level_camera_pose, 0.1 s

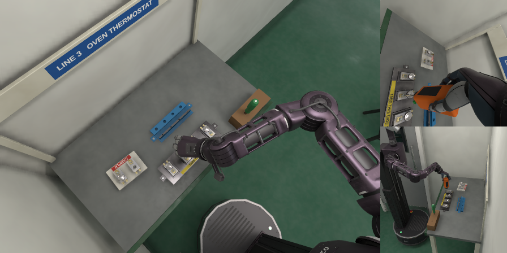R 43 772 182, 8 93 35, -100 8 0, 36, tips 18 13 107, 20 62 106, 2 60 104, -12 59 104, -24 79 90. Base. Camera 1824, 6 95 32, 100 -6 0
R511693296508593535400508500036t500500500i500500500m500500500r500500500l500500500 B500500500

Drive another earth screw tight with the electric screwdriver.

R511694296508593535400508500021t497534492i499485496m501487495r501492498
